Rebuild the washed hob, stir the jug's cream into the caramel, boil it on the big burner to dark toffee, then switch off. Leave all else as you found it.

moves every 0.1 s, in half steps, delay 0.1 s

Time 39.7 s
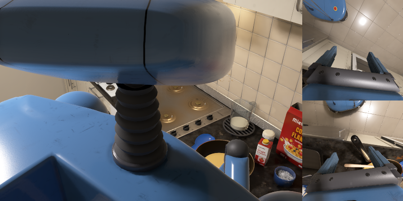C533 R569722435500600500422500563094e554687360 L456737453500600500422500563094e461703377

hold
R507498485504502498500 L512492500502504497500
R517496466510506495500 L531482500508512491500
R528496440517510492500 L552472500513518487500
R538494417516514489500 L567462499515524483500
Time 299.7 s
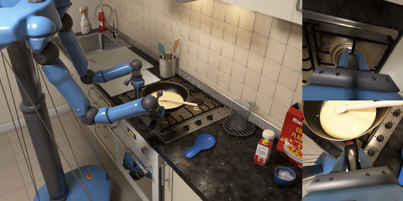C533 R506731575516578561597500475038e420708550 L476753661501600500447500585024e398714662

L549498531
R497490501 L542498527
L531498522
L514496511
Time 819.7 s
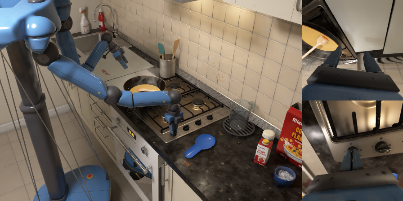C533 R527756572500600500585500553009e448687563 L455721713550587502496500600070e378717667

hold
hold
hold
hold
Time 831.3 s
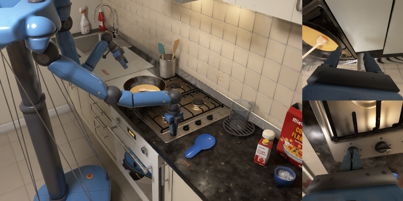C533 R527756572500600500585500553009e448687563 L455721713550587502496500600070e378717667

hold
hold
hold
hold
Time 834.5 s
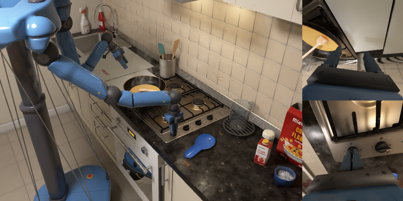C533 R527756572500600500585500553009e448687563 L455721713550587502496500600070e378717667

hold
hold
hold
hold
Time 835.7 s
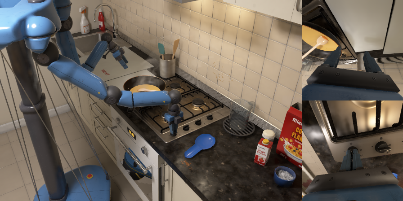C533 R527756572500600500585500553009e448687563 L455721713550587502496500600070e378717667

hold
hold
hold
hold
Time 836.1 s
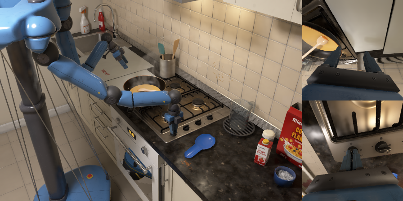C533 R527756572500600500585500553009e448687563 L455721713550587502496500600070e378717667

hold
hold
hold
hold
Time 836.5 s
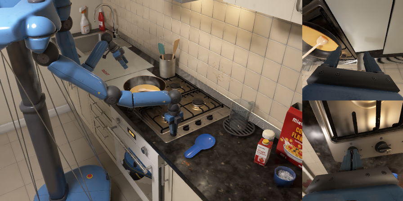C533 R527756572500600500585500553009e448687563 L455721713550587502496500600070e378717667

hold
hold
hold
hold
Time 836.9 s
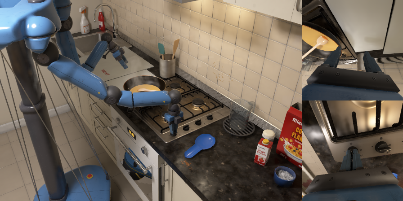C533 R527756572500600500585500553009e448687563 L455721713550587502496500600070e378717667

hold
hold
hold
hold
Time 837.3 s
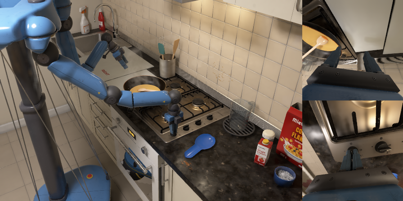C533 R527756572500600500585500553009e448687563 L455721713550587502496500600070e378717667

hold
hold
hold
hold
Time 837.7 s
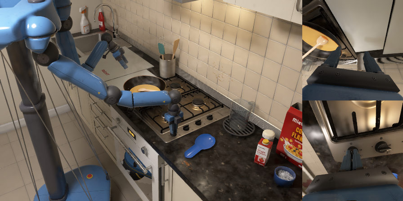C533 R527756572500600500585500553009e448687563 L455721713550587502496500600070e378717667

hold
hold
hold
hold
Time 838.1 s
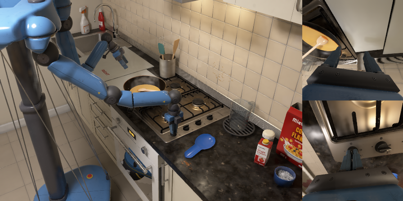C533 R527756572500600500585500553009e448687563 L455721713550587502496500600070e378717667

hold
hold
hold
hold
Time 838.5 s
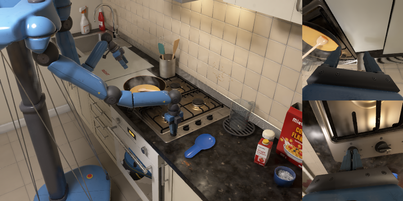C533 R527756572500600500585500553009e448687563 L455721713550587502496500600070e378717667

hold
hold
hold
hold
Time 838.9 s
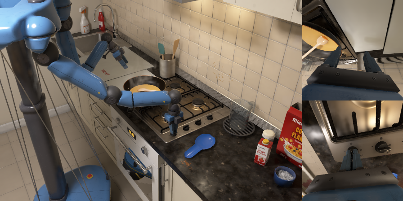C533 R527756572500600500585500553009e448687563 L455721713550587502496500600070e378717667

hold
hold
hold
hold
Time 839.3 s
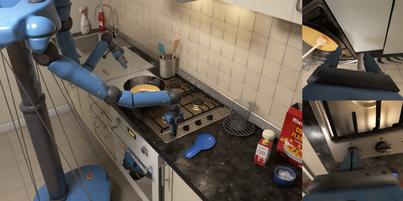C533 R527756572500600500585500553009e448687563 L455721713550587502496500600070e378717667

hold
hold
hold
hold
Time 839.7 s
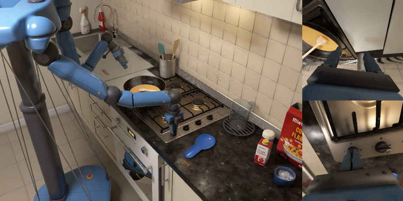C533 R527756572500600500585500553009e448687563 L455721713550587502496500600070e378717667

hold
hold
hold
hold
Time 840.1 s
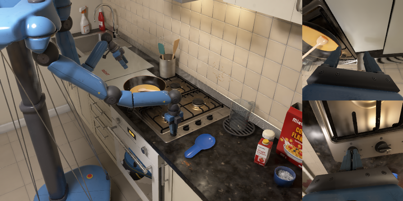C533 R527756572500600500585500553009e448687563 L455721713550587502496500600070e378717667

hold
hold
hold
hold
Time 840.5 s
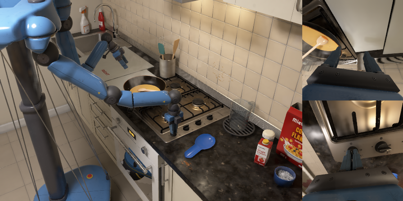C533 R527756572500600500585500553009e448687563 L455721713550587502496500600070e378717667

hold
hold
hold
hold
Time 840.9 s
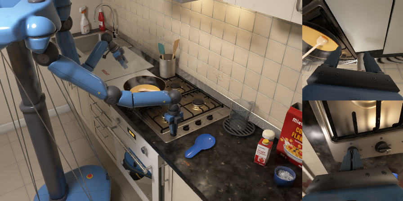C533 R527756572500600500585500553009e448687563 L455721713550587502496500600070e378717667

hold
hold
hold
hold
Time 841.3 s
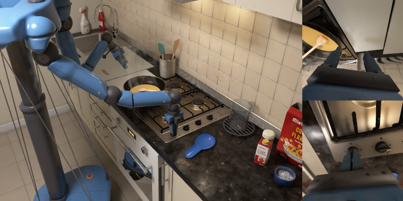C533 R527756572500600500585500553009e448687563 L455721713550587502496500600070e378717667

hold
hold
hold
hold
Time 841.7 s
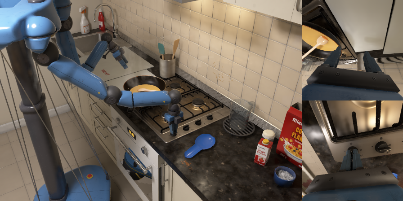C533 R527756572500600500585500553009e448687563 L455721713550587502496500600070e378717667

hold
hold
hold
hold
